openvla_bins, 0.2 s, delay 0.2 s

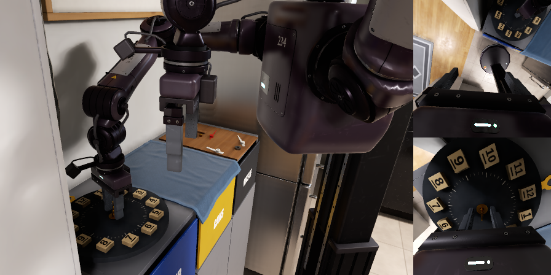R -236 184 788, -5 91 40, -72 -31 62, 37. L -36 12 492, -5 91 41, 15 -39 91, 110. Base. Camera 553, 5 -91 -40

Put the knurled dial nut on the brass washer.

133 102 134 130 121 125 85 128 128 128 128 128 128 255 128 128 128
